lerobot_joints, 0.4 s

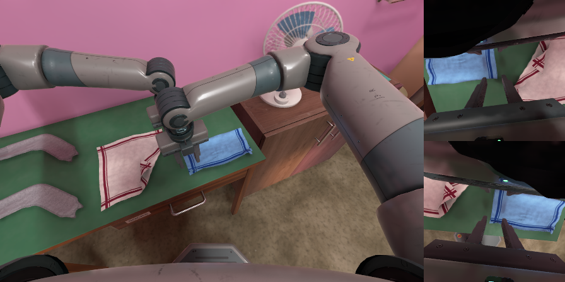R joints 86 5 -101 114 79 -84 87, 438 75 159, 7 -2 -100, 39 -92 5, 43. L joints 89 33 -103 114 86 -75 -76, 520 111 160, -4 -6 -100, -39 92 -5, 43. Torso joints 689. Base. Head 0 54. Camera 129 1 709, 58 0 -82, 0 -100 0
{"right_j1.pos": 86.3, "right_j2.pos": 4.8, "right_j3.pos": -101.0, "right_j4.pos": 113.6, "right_j5.pos": 78.5, "right_j6.pos": -83.6, "right_j7.pos": 87.2, "right_grip.pos": 34, "left_j1.pos": 88.7, "left_j2.pos": 33.2, "left_j3.pos": -102.8, "left_j4.pos": 114.0, "left_j5.pos": 85.8, "left_j6.pos": -74.8, "left_j7.pos": -75.9, "left_grip.pos": 34, "t1.pos": 689.2, "forward.pos": 0.0, "left.pos": 0.0, "turn_left.pos": 0.0, "pan.pos": 0.1, "tilt.pos": 54.4}

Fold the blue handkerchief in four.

{"right_j1.pos": 83.0, "right_j2.pos": 5.0, "right_j3.pos": -103.9, "right_j4.pos": 112.7, "right_j5.pos": 74.3, "right_j6.pos": -81.9, "right_j7.pos": 86.3, "right_grip.pos": 34, "left_j1.pos": 85.0, "left_j2.pos": 32.5, "left_j3.pos": -104.3, "left_j4.pos": 112.9, "left_j5.pos": 81.7, "left_j6.pos": -72.7, "left_j7.pos": -74.5, "left_grip.pos": 34, "t1.pos": 689.2, "forward.pos": -0.1, "left.pos": -0.1, "turn_left.pos": 0.0, "pan.pos": 0.1, "tilt.pos": 54.4}
